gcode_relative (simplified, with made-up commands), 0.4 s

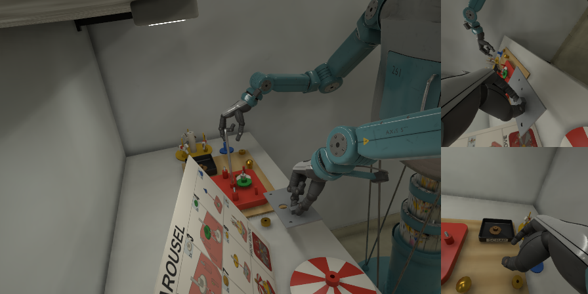R 554 -294 896, 17 44 -88, 93 -36 0, 19, tips 15 23 124, 15 70 125, 7 43 74. L 457 143 902, 37 5 -93, -12 99 0, 3, tips 15 -33 124, 16 -58 125, 6 -45 62. Base. Camera 624 678 1338, -3 -90 -44, -99 9 -13

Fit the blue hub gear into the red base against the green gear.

T1 G91 G1 X3.8 Y-80.6 Z-16.8 A-0.1 B0.4 C-1.4 S18.8
T2 G91 G1 X0.0 Y0.0 Z0.0 A0.0 B0.0 C0.0 S0.0
T2 M100 (thumb) 0.5 -1.0 0.5
T2 M100 (index) 0.0 -1.1 0.2
